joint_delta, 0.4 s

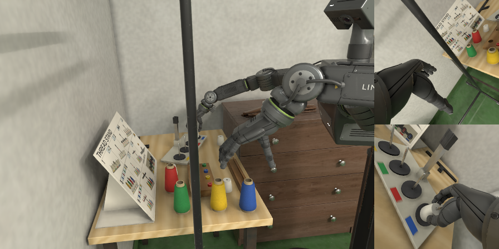R joints 79 45 -101 49 113 -35 -26, 671 -373 58, 1 0 -100, 95 32 1, 29, tips 13 17 104, 20 57 106, 6 59 105, -8 35 48, -18 35 44. L joints 52 118 -40 127 101 -56 20, 370 422 317, 0 0 -100, -100 0 0, 81, tips 13 10 103, 18 -89 104, 3 -90 105, -11 -90 102, -24 -88 86. Torso joints 681. Base. Camera 358 949 605, 24 -90 -35, -97 -24 -6

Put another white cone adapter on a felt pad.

R538527482552468491557511t500497500i500509500m500506500r500500503l501498503 L501501500500500500500500 B500500500
